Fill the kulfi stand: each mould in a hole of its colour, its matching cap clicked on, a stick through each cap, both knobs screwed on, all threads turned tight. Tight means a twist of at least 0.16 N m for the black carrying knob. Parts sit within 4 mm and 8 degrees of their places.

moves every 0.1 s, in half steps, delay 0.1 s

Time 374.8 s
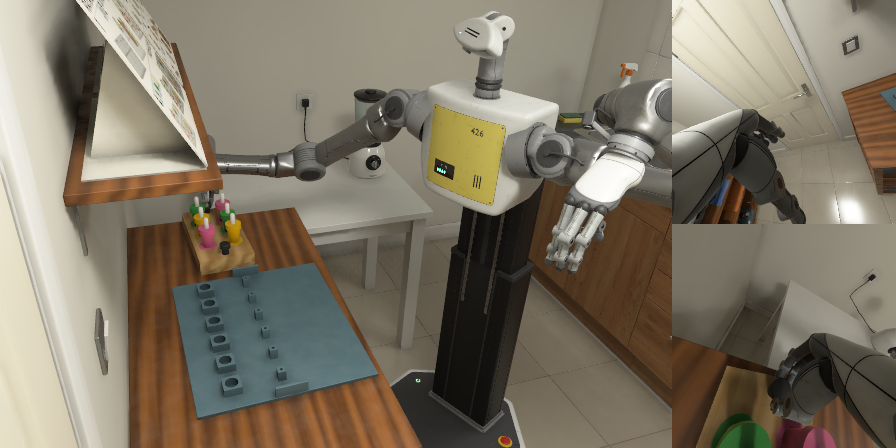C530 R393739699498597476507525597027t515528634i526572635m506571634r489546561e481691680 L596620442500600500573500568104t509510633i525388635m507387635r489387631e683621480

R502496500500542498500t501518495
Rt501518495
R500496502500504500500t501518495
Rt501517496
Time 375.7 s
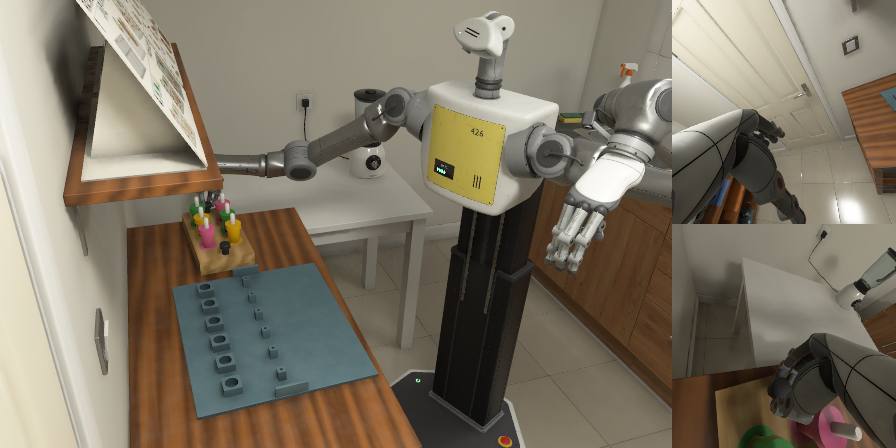C530 R393739698490597478539524589028t515528634i526573636m506572635r488547560e476687674 L596620442500600500573500568104t509510633i525388635m507387635r489387631e683621480

R498498502498450500500t500500499i500501500m500501500
R498498502500424500500t500499500i500502500m500502500
R498498502500408500500t500498500i500503500m500503500
R500498500498400500500t500498500e544508569
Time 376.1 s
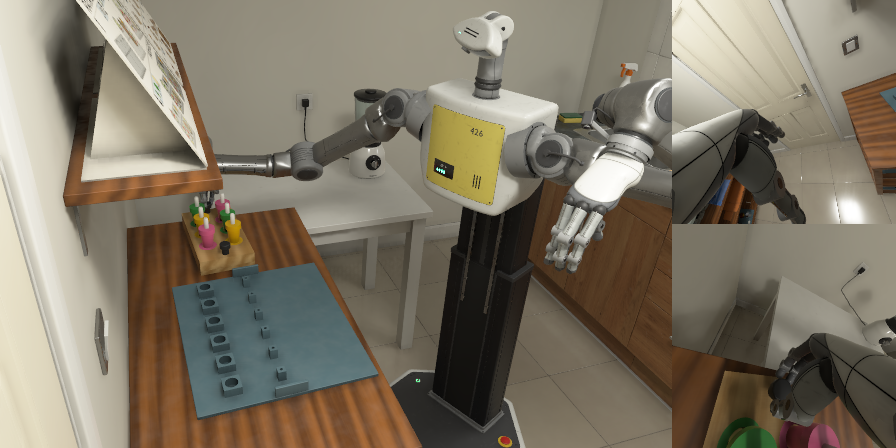C530 R392739699501597477498523597032t514526634i526574636m506574635r488547560e480690680 L595620442500600500573500568104t509510633i525388635m507387635r489387631e683621480

R500500500498398500500m500501500
R500498498498398502500i500501500r500499503
R498498498498398502500r501497506
R498498498498400502500m501501501r501497507
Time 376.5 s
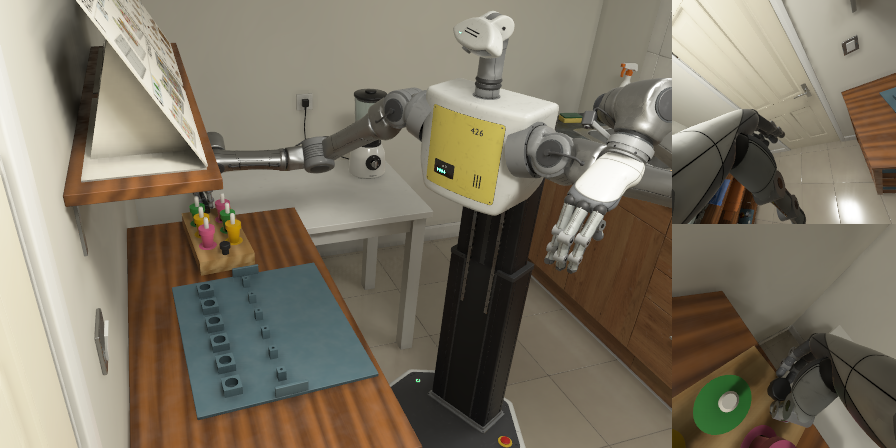C530 R392739698518597484432524569035t514524634i526577636m506575635r489546562e489691694 L596620443500600500573500568104t509510633i525388635m507387635r489387631e683621480

R501498496498400502500r501498507
R501496496498398502500r500500505
R503496497498398500500
R503498497498400500500r500500502
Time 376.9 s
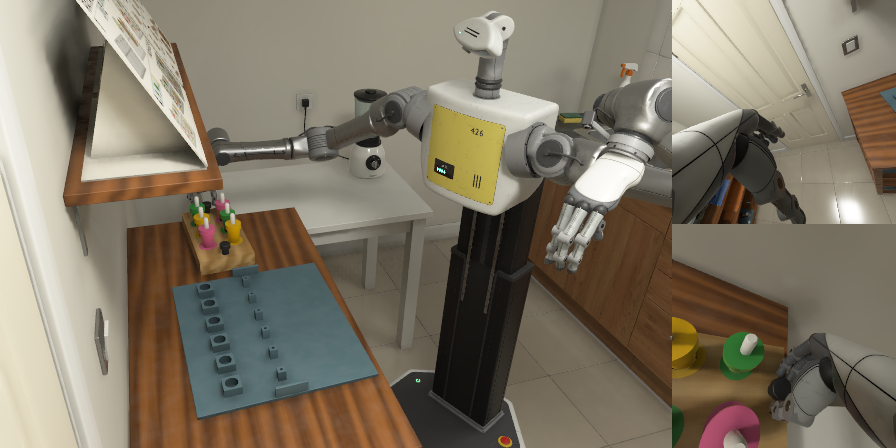C530 R392739698524597501403524503036t514524634i526577636m507577636r489544570e492685704 L596620442500600500573500568104t509510633i525388635m507387635r489387631e683621480

R502498498496412501500t500503500i500496500m500496500
R502496498496432501500t501506500i500494500m500494500
R502494498498458502500t502509500
R502496500498482500500t501504500i499499499m500500499
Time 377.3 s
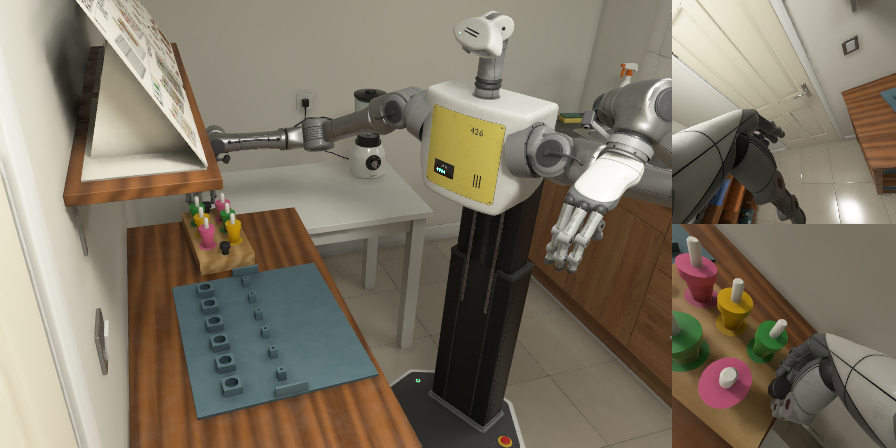C530 R392739698520597513418524449030t515528634i526574636m507573636r490543571e489678706 L595620442500600500573500568104t509510633i525388635m507387635r489387631e683621480

R504496501500504500500t500504499i499496499m500497499
R503496503500526500500t501510497i499492498m500493497r500500497
R502498502500550500500t501516495i499489497m499490496
R501498504500576500500t501515496r500500497
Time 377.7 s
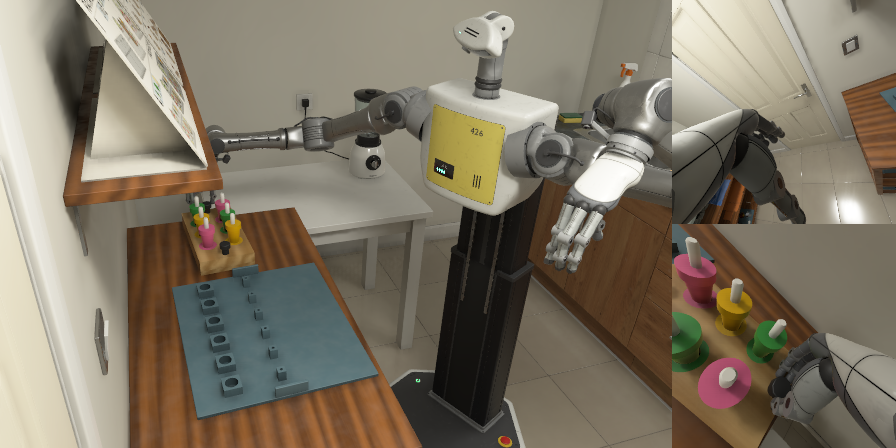C530 R392739698522597511413524457028t515529634i526573636m507573635r490543570e489678706 L595620442500600500573500568104t509510633i525388635m507387635r489387631e683621480

R503496505500592500500t501516496i498490498r500500497
R503496505500598500500t501517496m500492498r500500497
R503496503502600500500t501516496r500500497
R503496503502600500500t501516495r500500497
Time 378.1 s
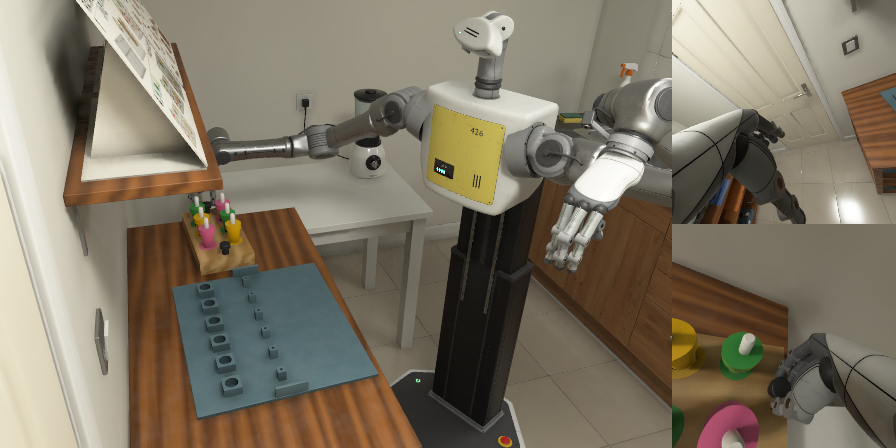C530 R392739698523597492408524530026t515529634i526572636m506571635r490543566e492686704 L596620443500600500573500568104t509510633i525388635m507387635r489387631e683621480

R503498503502600500500t501517495r500501497
R503496503502602498500t501517495r500501497
R505496503500602498500t501518495
R506496501500600498500t501518495m500494498r500501498
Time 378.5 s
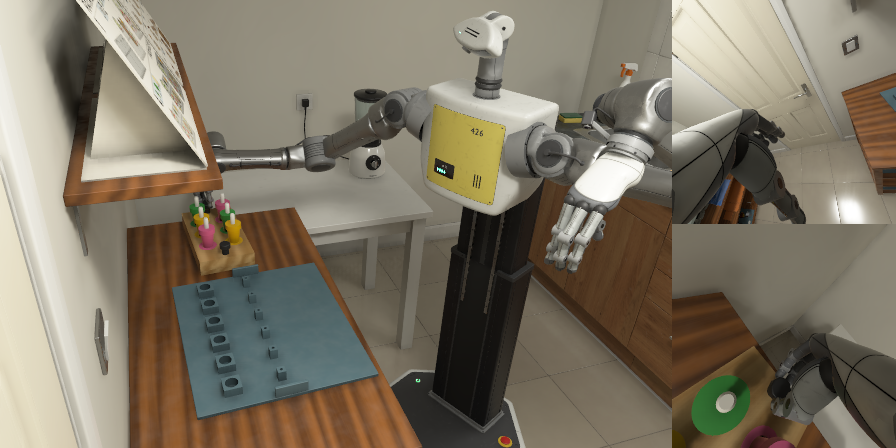C530 R393739699513597480446524581026t515528634i526572636m506571635r490544562e490690696 L596620442500600500573500568104t509510633i525388635m507387635r489387631e683621480

R504496501502600498500t501517495
R504496501502600498500t501518495r499501499
R504496499500588498500t501518495r499502499
R502496498500566498500t501519495
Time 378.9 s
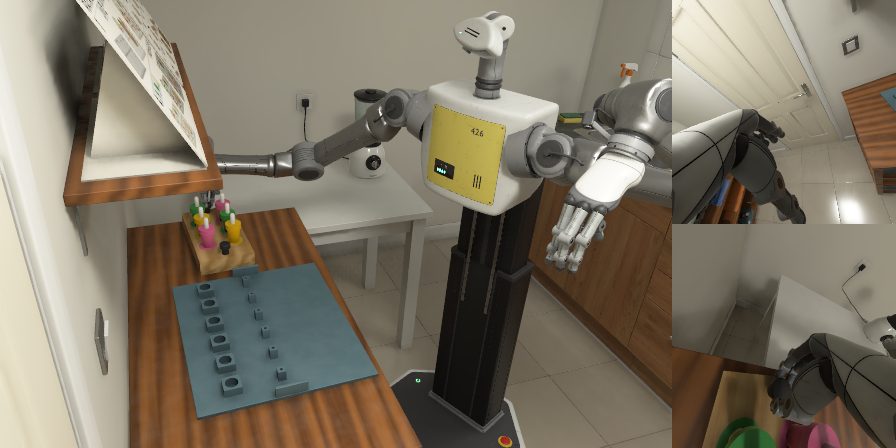C530 R393740699494597476521524595027t515528634i526571636m506570635r489546560e479690678 L596620442500600500573500568104t509510633i525388635m507387635r489387631e683621480

R502494500500542498500t500510498i499496499m500497499r501500500
R502494500500518498500t500501500i500499500m500499500r501499501
R500496502500496500500t500499500i500501500m500501500
R500496502500474500500
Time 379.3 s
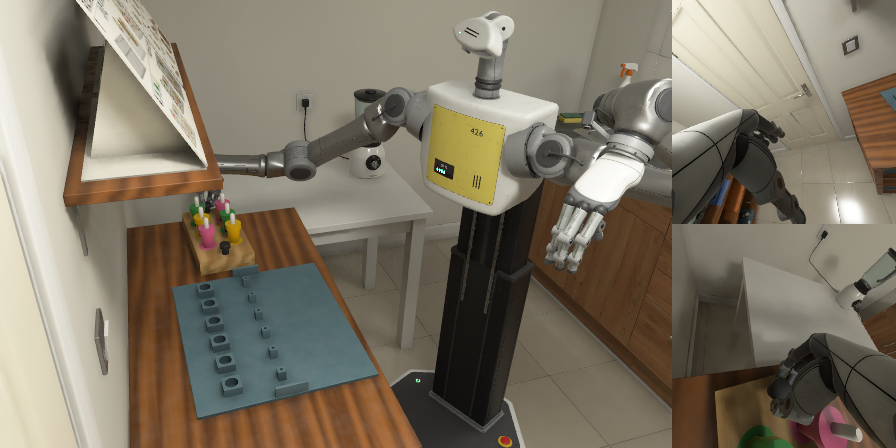C530 R393739699491597478539524589028t515527634i526572636m506571635r490546561e476687674 L595620442500600500573500568104t509510633i525388635m507387635r489387631e683621480

R498496502500450500500t500499500i500501500m500501500e523512534
R498498500498424500500i500501500m500501500
R498500500498406500500t499497500i500503500m500503500
R498500500498400500500i500503500m500504500
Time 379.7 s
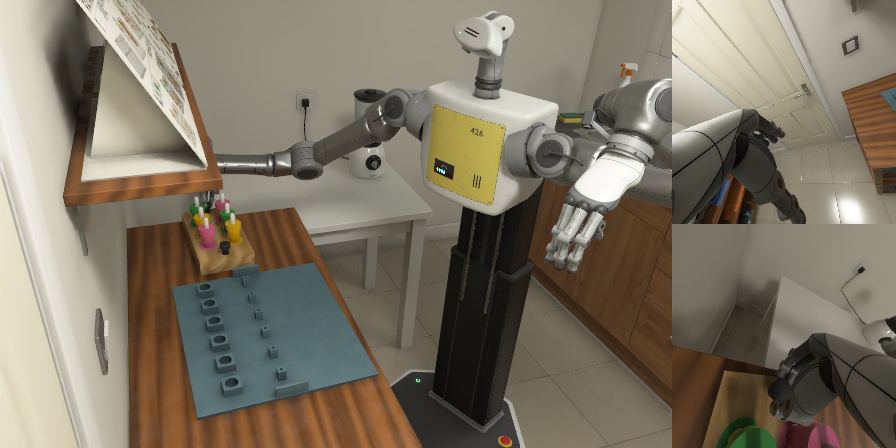C530 R393739699501597476497524597031t514525634i526573636m506573635r490546561e481690681 L595620442500600500573500568104t509510633i525388635m507387635r489387631e683621480

R498498500498398500500t500499500i500503500r500499500e540498568
R498498498498398502500r500498505
R500498498498400502500r500499506
R500498498498400502500t500501500r500499506
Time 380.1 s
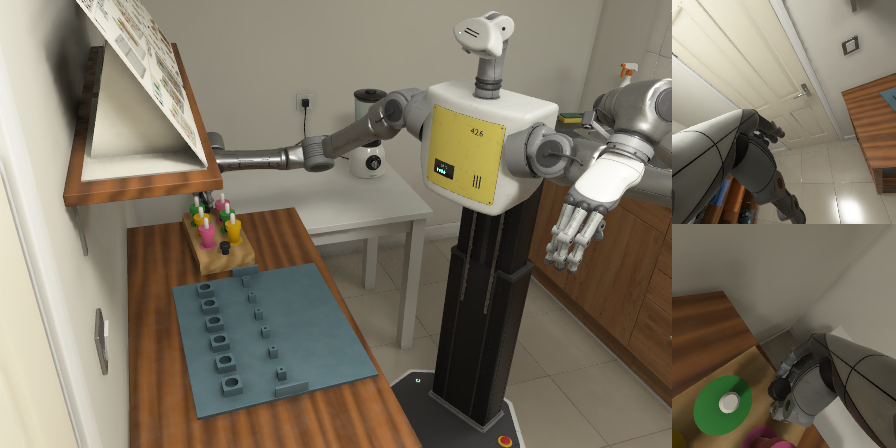C530 R392739698518597484432524569036t514524634i526577636m506577635r490544564e489690695 L596620442500600500573500568104t509510633i525388635m507387635r489387631e683621480

R500496498498398502500r500499505
R500498498498398502500r500499504
R500496498498400502500
R503496497498400502500r500500502
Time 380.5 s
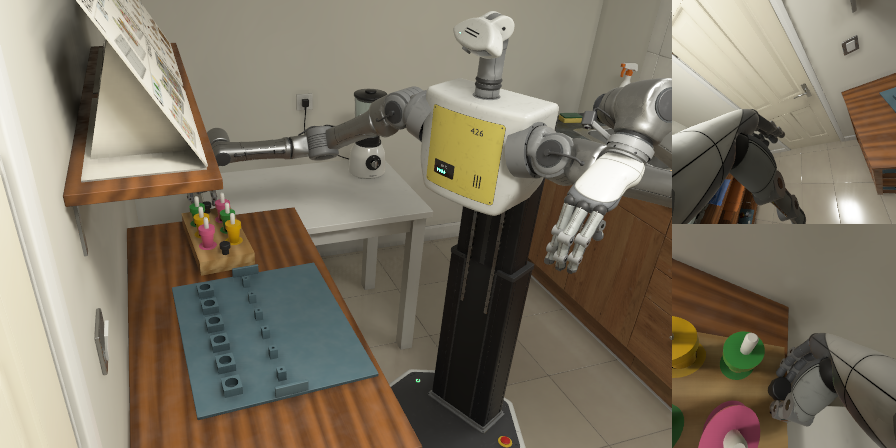C530 R392739698525597501403525503036t514525634i526577636m506577635r490543570e492685705 L596620442500600500573500568104t509510633i525388635m507387635r489387631e683621480

R505496497498410502500t501504500i500495500m501497500
R502496498498434500500t501506500i500493500m501495500
R502496500498458500500i500493500m500495500
Rt500501500i499499499m500498500
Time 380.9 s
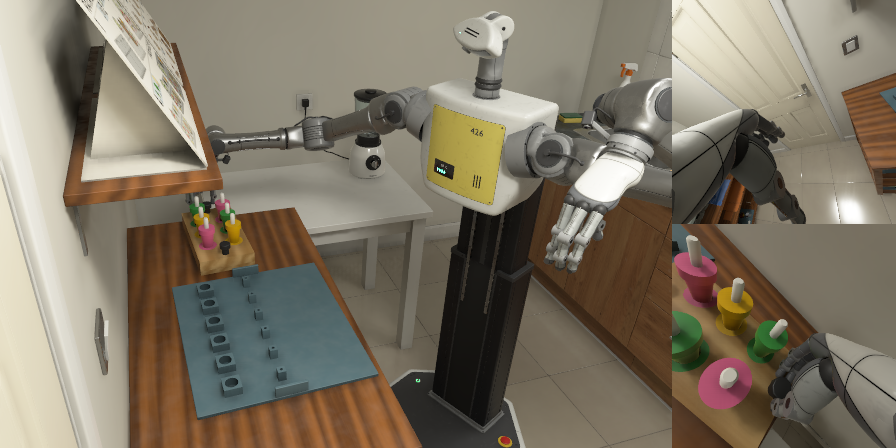C530 R392739698520597514419524447029t515528635i526573636m507573636r490543571e488677706 L595620442500600500573500568104t509510633i525388635m507387635r489387631e683621480

R504496501498504500500t501507498i499495498m500498499r500500499
R503496503498524500500t501514497i499492498m500495498r500500497
R501498504500548500500t502518495i499489498m500492497
R501498504500576500500t501517495i498489497r500500497
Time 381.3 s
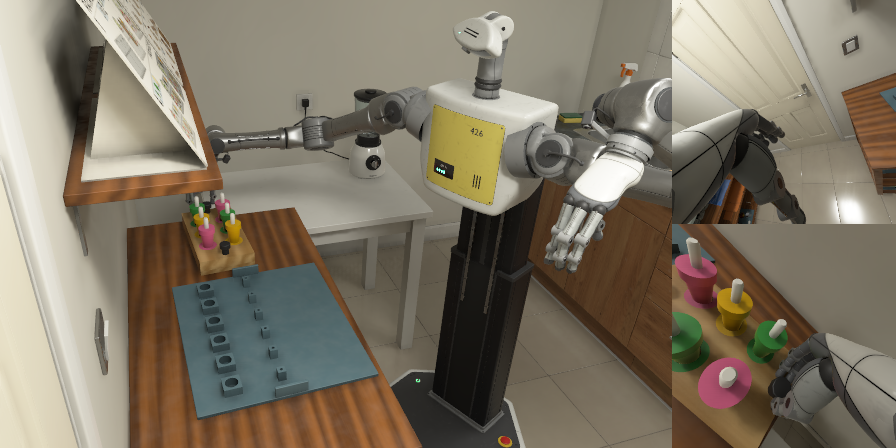C530 R392739698522597511414524456028t515529634i526573636m507573635r490543570e489677707 L595620443500600500573500568104t509510633i525388635m507387635r489387631e683621480

R501498504500594500500t501518495i498488497m499491497r500500497
R503498505502600500500t501518495m499492497r500500497
R503498503502600500500t501518495r500500497
R503498503502600500500t501518495r500500497
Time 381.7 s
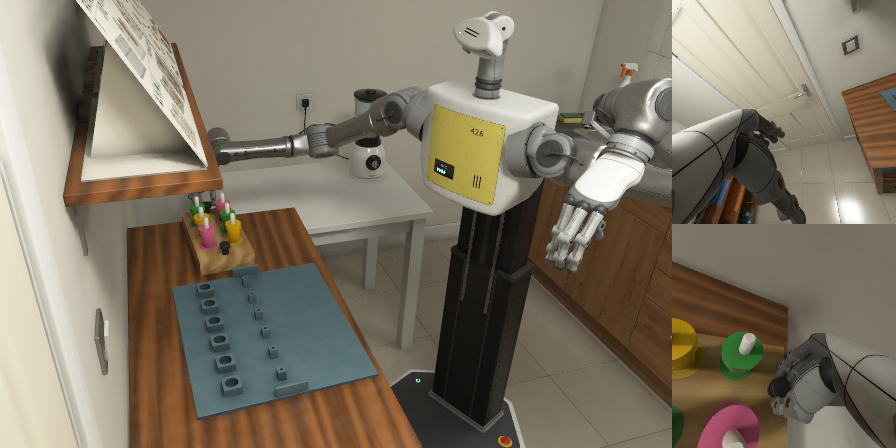C530 R392739698523597492408524530026t515529634i527572636m506572635r490543565e493686704 L596620442500600500573500568104t509510633i525388635m507387635r489387631e683621480

R503496503500600500500t501518495r500501497
R503496503500600498500t501518495m500493498r500501497
R503498503500600498500t501518495
R503496503502600498500t501518495m500494498r499501498
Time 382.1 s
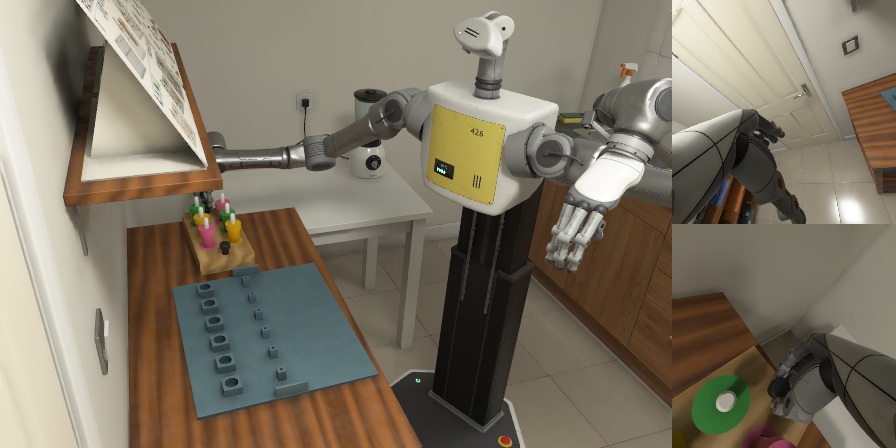C530 R393739699511597478454525585026t515528634i526571636m507571635r490544562e488691693 L596620442500600500573500568104t509510633i525388635m507387635r489387631e683621480

R506496501502600498500t501519495i498490497
R504496501500600498500t501519495r500502499
R504496501500588498500t501519495r500502499
R504496499500566498500t501519495
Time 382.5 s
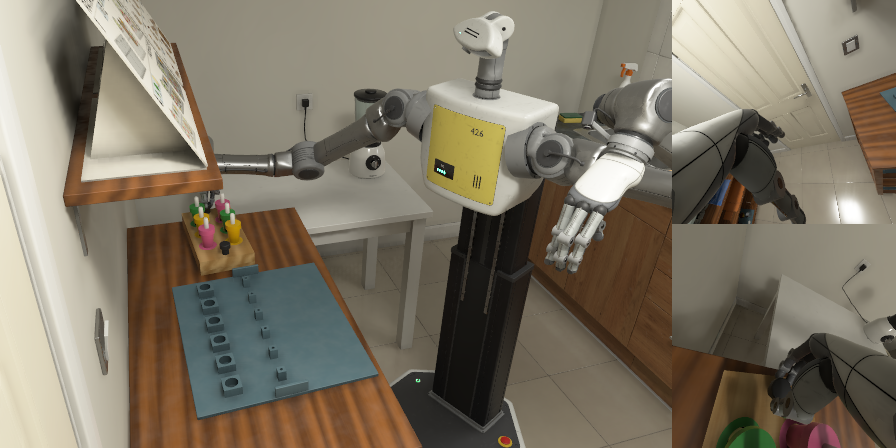C530 R393740699494597476521525595027t515528634i526571636m506571635r489546560e479689679 L596620442500600500573500568104t509510633i525388635m507387635r489387631e683621480

R502496500500542498500t501519494
R502496500500520498500t501520494
Rt501519495
R500496502t501519495
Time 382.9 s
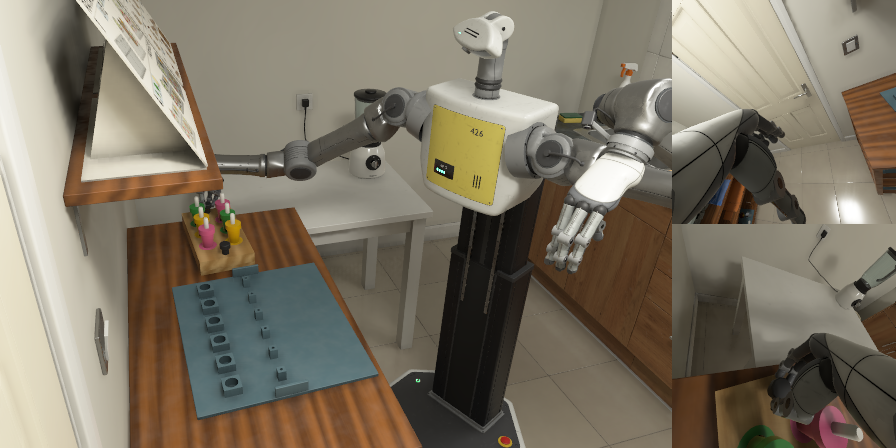C530 R393740698490597478540524589026t515529634i526571636m506571635r489547560e476687675 L596620442500600500573500568104t509510633i525388635m507387635r489387631e683621480

Rt501519495
Rt501519495
Rt500510498i499495499m500497499
Rt500501500i500499500m500499500
R500496502498490502500t500499500i500501500m500501500
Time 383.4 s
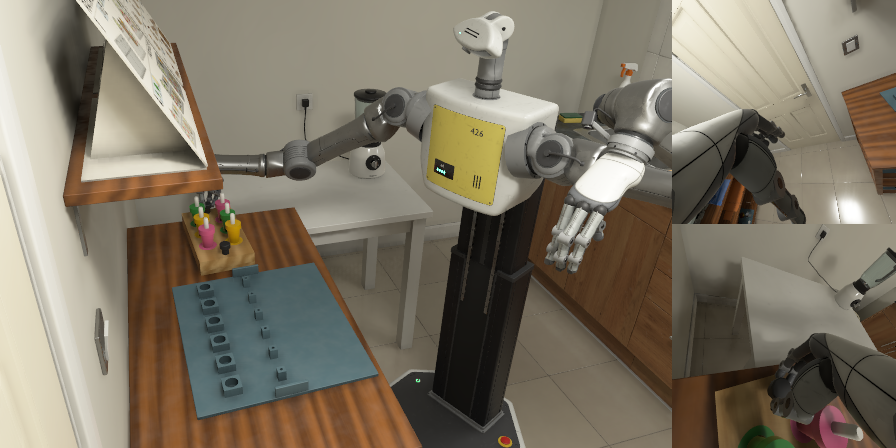C530 R393740699491597479540523589027t515528634i526572636m506571635r489547560e475687674 L596620442500600500573500568104t509510633i525388635m507387635r489387631e683621480

R500496502498472502500
R498498502500450500500t500500499i500501500m500501500e523512536
R498498502500424500500t500500499i500502500m500501500
R498498500498406500500t499497500i500504500m500504500
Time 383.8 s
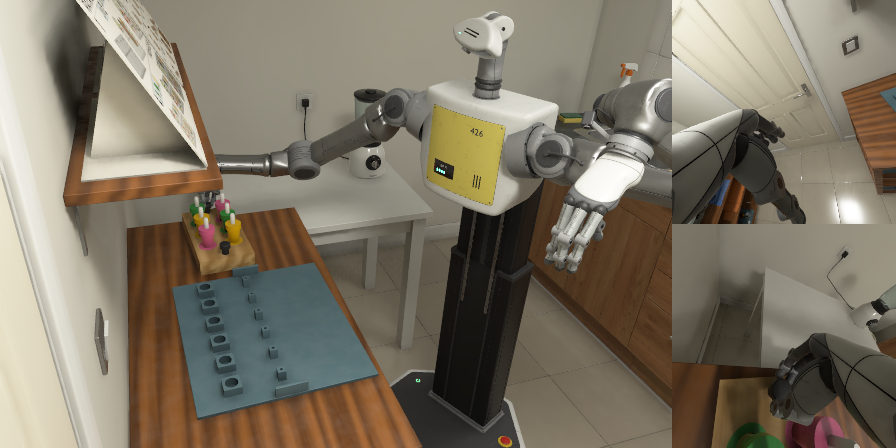C530 R392739699497597477515523596030t515526634i526573636m506573635r489547560e478689679 L595620442500600500573500568104t509510633i525388635m507387635r489387631e683621480

R500498500498400500500t499496500m500504500
R500498500498398502500t500497500m500502500r500500501
R498500498498398502500t500500499r500498505
R498498498498398502500t500502500r500499505e528478561
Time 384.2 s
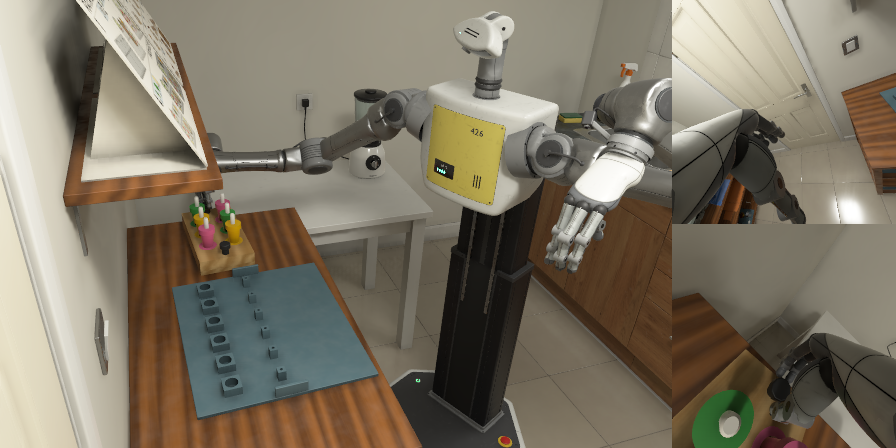C530 R392739699514597481446524581038t514523634i526577636m506576635r489547560e487691692 L596620442500600500573500568104t509510633i525388635m507387635r489387631e683621480

R500498498498398500500i499500500r500499506
R500496498498398502500m500501500r500499506
R501498496496400501500
R503498497496400501500r500498504
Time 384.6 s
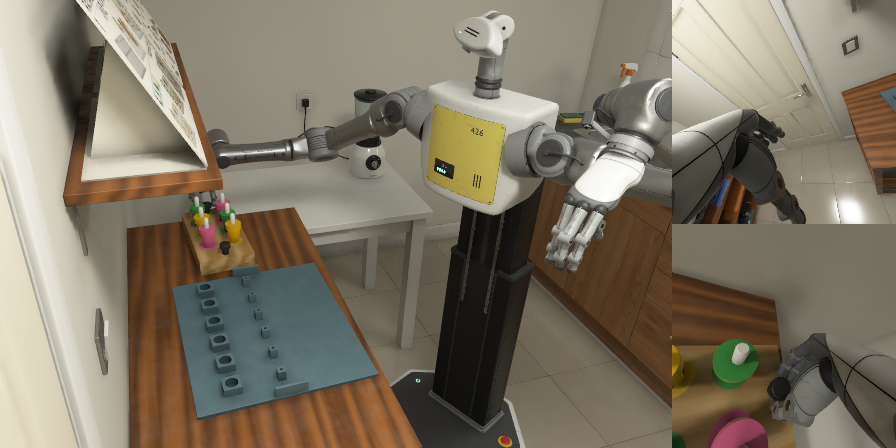C530 R392739698524597496405524521036t514524634i525577636m506576635r489545568e492685703 L596620442500600500573500568104t509510633i525388635m507387635r489387631e683621480

R503496497498400502500
R503496497498410502500t500503500i500496500m500497500
R502496498498432502500t501506500i500494500m500493500
R502496500498458502500t501505500i500494500m500490500
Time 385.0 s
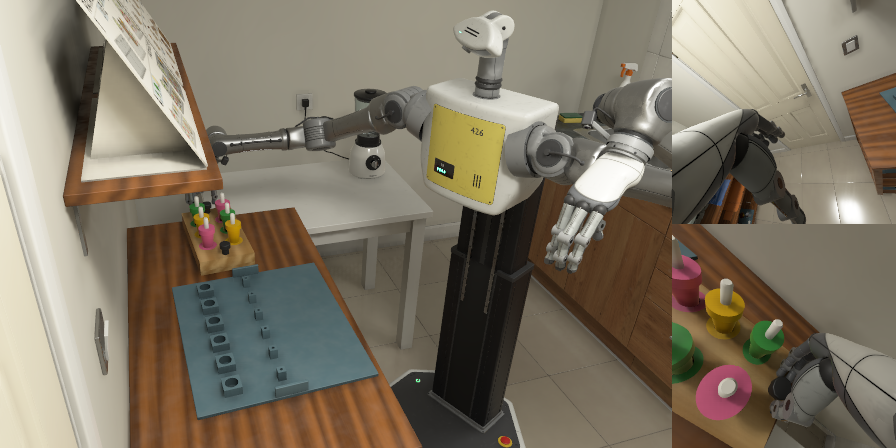C530 R392740698522597512413525456033t515526634i525575636m506575635r489543571e490678707 L595620442500600500573500568104t509510633i525388635m507387635r489387631e683621480

R502496500498482500500t501504500i500499499m501500500
R504496501498504500500t500507498i499494498m500498498r500500499
R504496501500524500500t501517495i499490497m500494496r500500497
R502496502500548500500t501518495i499489498m500491497
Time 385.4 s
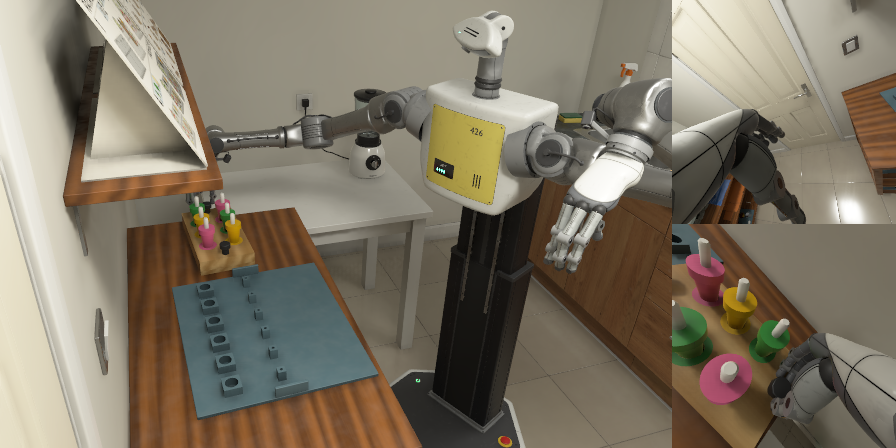C530 R392739698520597513417524449028t515529634i526574636m507573635r489543571e488676707 L595620442500600500573500568104t509510633i525388635m507387635r489387631e683621480

R502496502500576500500t501517495i499488497r500500497
R501496504500594500500t501519494i498487497m500491497r500500497
R501498504500600500500t502522493i498486496m499490496r500500497
R503496503502602500500t502524492m499489496r500501497
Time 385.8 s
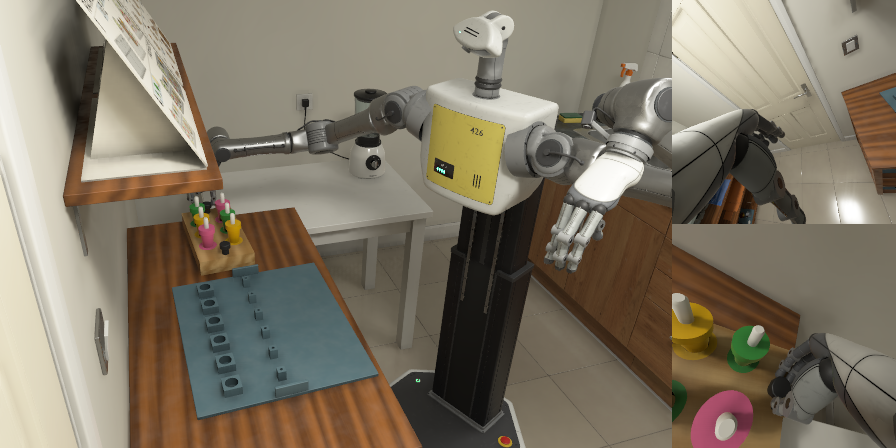C530 R392740698524597499403524503026t515529634i526572636m507571635r489543567e492681707 L595620443500600500573500568104t509510633i525388635m507387635r489387631e683621480

R503496503502600500500t502525492r500501497
R503496503502600500500t502524492i497486496r500501497
R503496503502600498500t502525492m500491497r500501497
R503496503500600498500t502525492
